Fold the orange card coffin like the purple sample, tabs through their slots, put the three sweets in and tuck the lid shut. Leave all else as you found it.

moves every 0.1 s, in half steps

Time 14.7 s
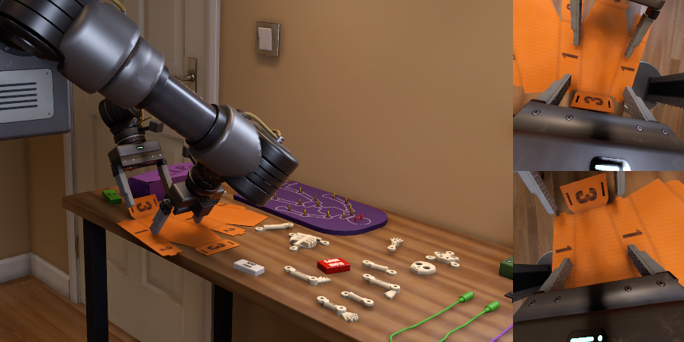C516 R462631598458580544572500569102e504572508 L448623613536585461428500431095e369548665

R504514495
R503512499
R502502501 L511500492
R502486501 L523502480497498496500
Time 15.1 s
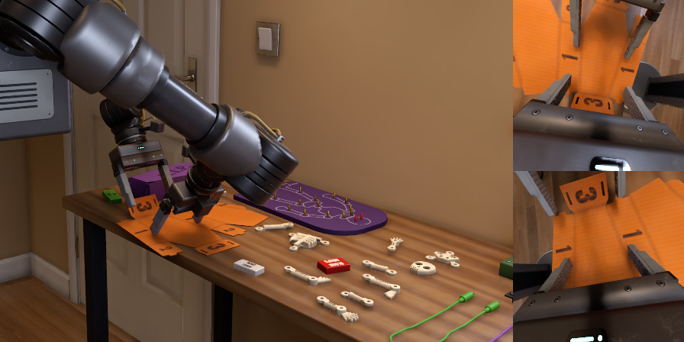C516 R462631598459580543572500569102e504571509 L449623612536585461428500431095e370548665

R515472487495500496500 L535504468495498496500
R540466464491500491500 L538504463494500495500
R560478440480500482500 L536504462495500496500
R568494428468500469500e542428514 L536506462495500496500
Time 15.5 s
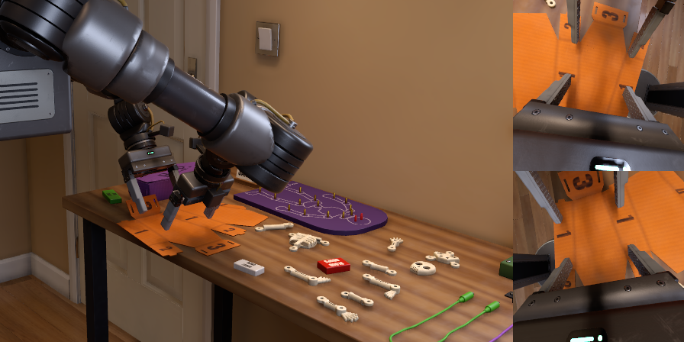C516 R470626590466587535572500569102e509566507 L456624605539582459428499431095e375552663

R568506428459498460500e539402543 L535510464497498496500
R573510426455498456500e530388561 L534514465
R572510428457500460500e517396561 L533516465
R570514429464500465500e508416548 L534518465
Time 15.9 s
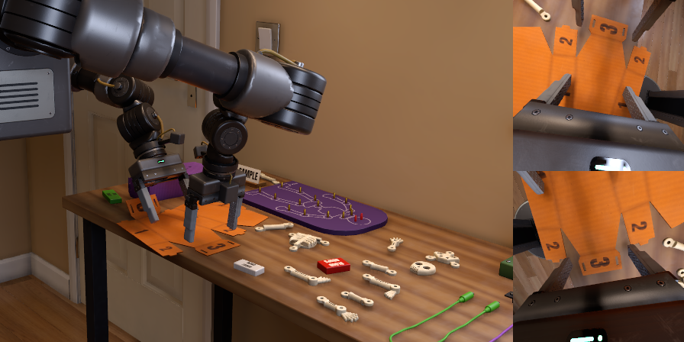C516 R484627577492599509572500569102e515547517 L463626598541581458428499430095e382556659

R556520443475500474500e502444532 L526520473
R531524468486500487500e498476519 L514524485
R510526489e497494512 L504526497
R500524500e496500509 L499524502
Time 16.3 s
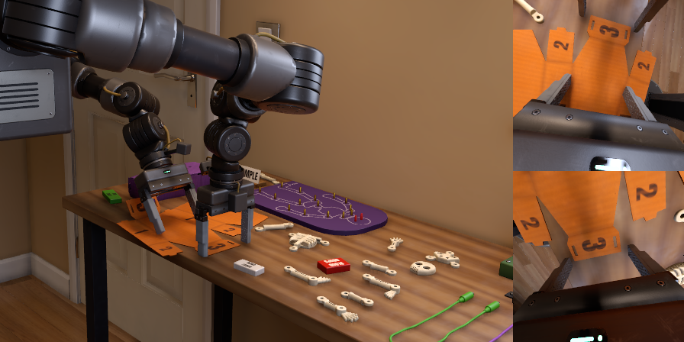C516 R489632570500600500572500569102e515540521 L466631595541581458429500430095e386559656

R497518501e497498507 L497518501
Re496504505
hold
hold
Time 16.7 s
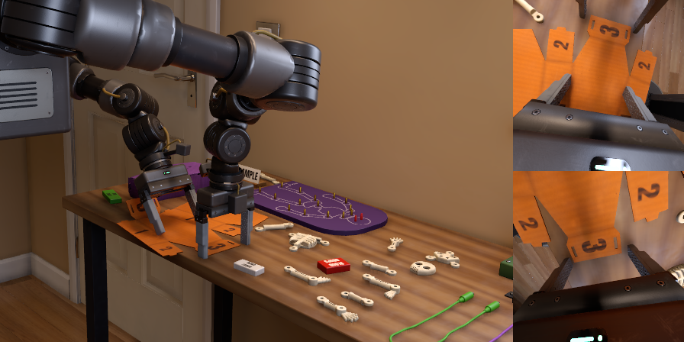C516 R489633571500600500572500569101e515539522 L466631595541581457429500430095e386559655

hold
R499510502500500500481
hold
hold
hold
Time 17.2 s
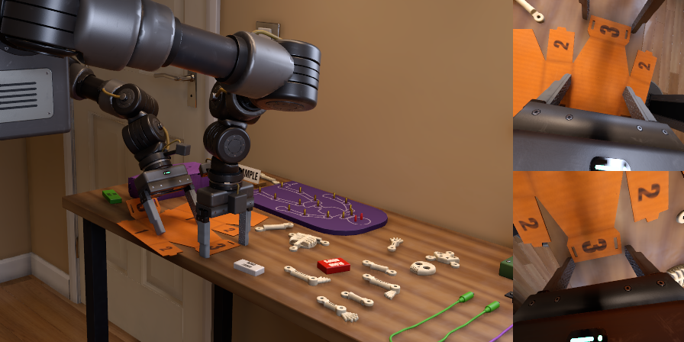C516 R489633571500600500572500570086e515539522 L466631595542581458429500430095e386560655

hold
L498514499502502501500
R499504502503500504500
R497494501509500509500
R496480503515500514500
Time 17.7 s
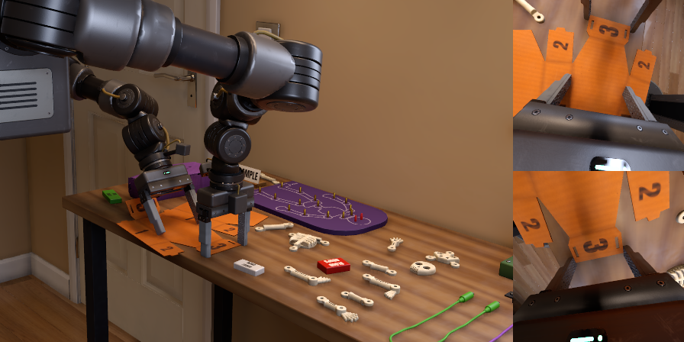C516 R489632571498600502572500570086e516539520 L466631595542580457429500430095e385560655

R492470507520500518500
R488466512521500521500
R481468517522502524500
R475472524525502527500
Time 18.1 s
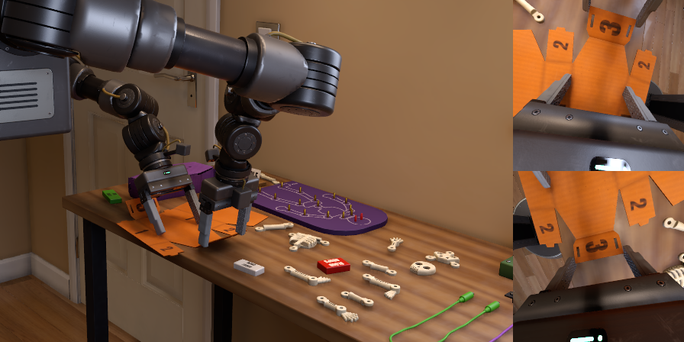C516 R487626572486598516572499569087e521539509 L466631595542580458429500430095e385560655

R474478527525500527500
R470484530526500528500
R467492533526500528500
R468502534522500524500
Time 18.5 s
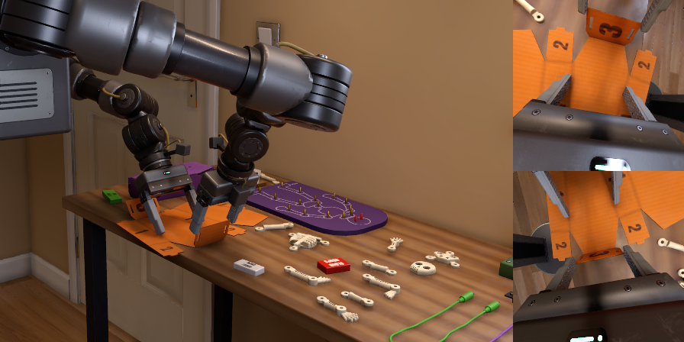C516 R482622578469589533572499570087e523543500 L466631595542580457429500430095e385560655

R469512532513500515500
R476516526505502507500
R486512515
hold
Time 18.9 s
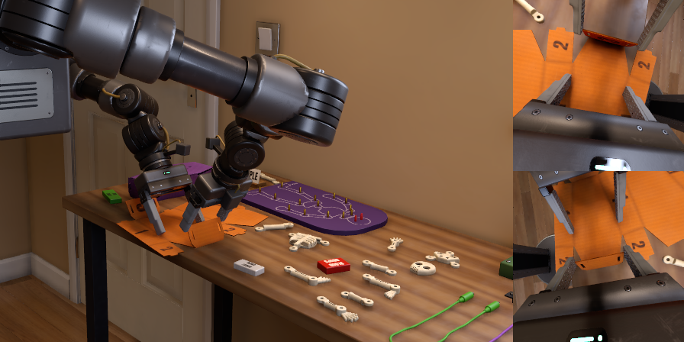C516 R477623583463585538572500570086e521547500 L466631595542580457429500430095e386560655

hold
hold
R502504501500502500510
hold
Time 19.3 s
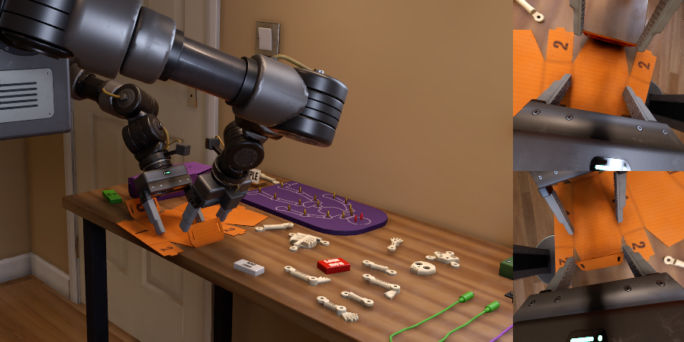C516 R477623583463585538572500570086e521547500 L466631595542580457429500430095e385560655

hold
hold
hold
hold
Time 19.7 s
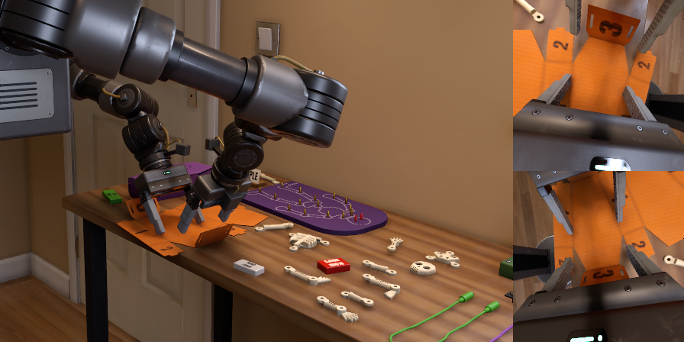C516 R477624583464585538572500569096e521548500 L466631595542580457429500430095e385560655

hold
hold
hold
R496504503501506503460 L497494501502500501511
R494506504501514503460 L498472504501498503500
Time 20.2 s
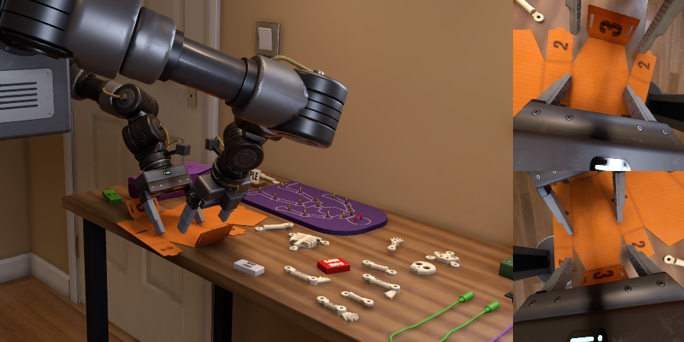C516 R477624583464585539573500568096e521548500 L465631595541581458429500430095e385559656

R492506503502518501460 L507446521492484507500
R492504503504520500460 L517436539482464514500
R490506502504520502462 L519448547471440524500
R491506505502520501500 L519464543463422531500
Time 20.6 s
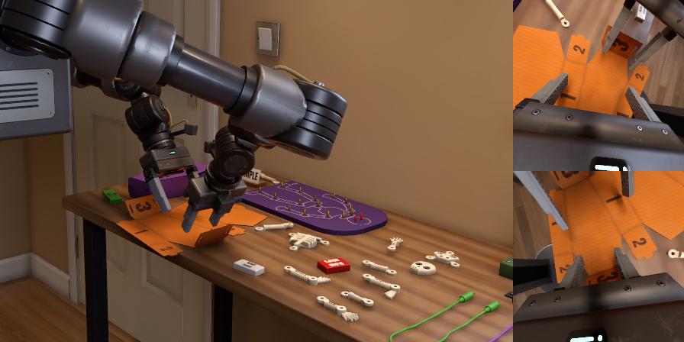C516 R475625583468584545581500558048e520552497 L468620601543580458446486417106e384554659

R493506505502518501500 L521476539457410535500
R491506505502518501500 L521478539456408536500
R492506503504520502500 L520480536454408536500
R490504502504520502500 L520480536456408536500
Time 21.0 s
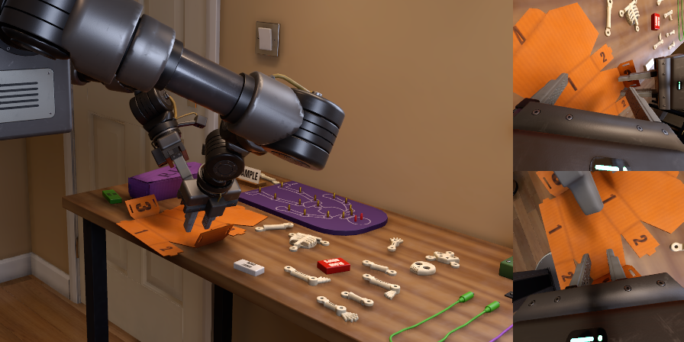C516 R474626584474583550588500547030e519555495 L472615609548579463510453412106e382555659

R492506503502518501500 L519488534454408536500e505500498
R492506503502518501500 L524490534452408535500
R491506505502518501500 L524498534451410532500
R492506503504520502500 L525504532451408532500
